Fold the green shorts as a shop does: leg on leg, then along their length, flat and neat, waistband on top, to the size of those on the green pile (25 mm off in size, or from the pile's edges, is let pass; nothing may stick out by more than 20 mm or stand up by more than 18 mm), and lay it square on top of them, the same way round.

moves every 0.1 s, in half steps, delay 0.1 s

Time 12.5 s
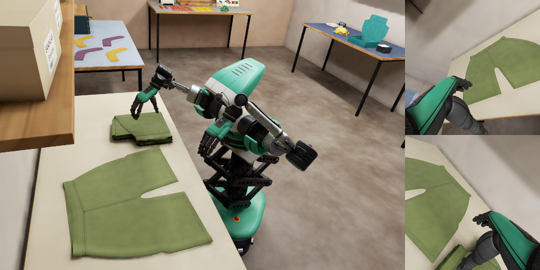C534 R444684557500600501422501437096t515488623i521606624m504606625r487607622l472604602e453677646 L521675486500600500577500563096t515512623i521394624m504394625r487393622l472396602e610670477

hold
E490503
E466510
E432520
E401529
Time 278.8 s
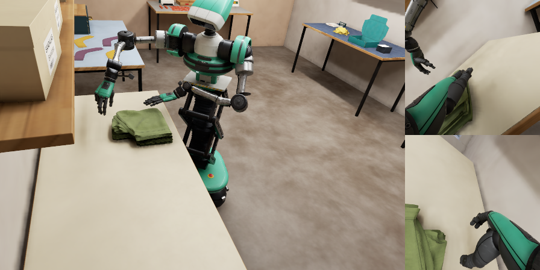C534 R390692576490599502480500402072t515503624i524590626m506590626r490540566l479539560e393637683 L448726649467594492591534523030t556396574i527357597m504346602r482356597l460377585e565693623

L479512541500502503500
L486514528
L492514516500500503500
L496516508500500503500
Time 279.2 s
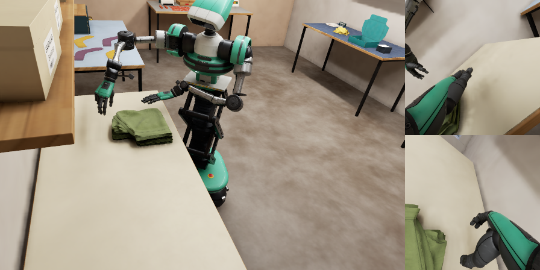C534 R390692576490599502480500402072t515503624i524590626m506590626r490540566l479539560e393637683 L444728658466594492591535522030t556396574i527357597m504346602r482356597l460377585e560697629

L498516504e498502501
L500518503
L498518501
L498520501500500503500
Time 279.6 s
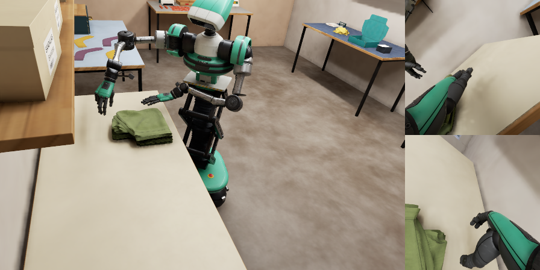C534 R390692576490599502480500402072t515503624i524590626m506590626r490540566l479539560e393637683 L443731659465593492591536522030t556396574i527357597m504346602r482356597l460377585e560697630

L498520501
L500518500
L500516500
L499516498
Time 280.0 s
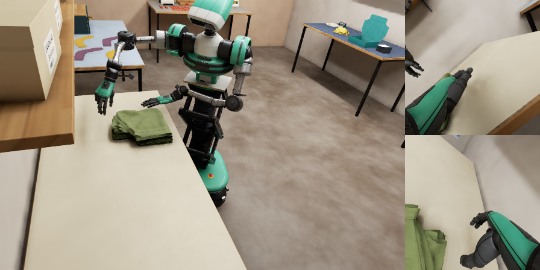C534 R390692576490599502480500402072t515503624i524590626m506590626r490540566l479539560e393637683 L442736659464593491590537522030t556396574i527357597m504346602r482356597l460377585e560699632

L499514498
hold
hold
hold
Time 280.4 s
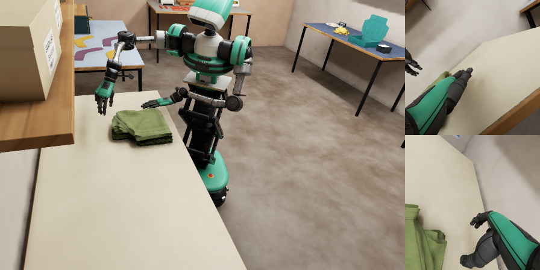C534 R390692576490599502480500402072t515503624i524590626m506590626r490540566l479539560e393637683 L442739659464593491590537522030t556396574i527357597m504346602r482356597l460377585e560699633

L502500499
hold
L502500496
L504500495
L504498495
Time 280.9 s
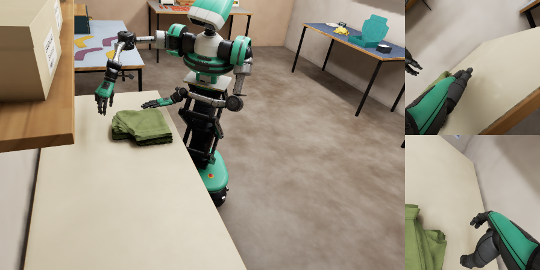C534 R390692576490599502480500402072t515503624i524590626m506590626r490540566l479539560e393637683 L443739658464593491590537522030t556396574i527357597m504346602r482356597l460377585e561699632

L504498495
L505500494
L505500494
L505500494
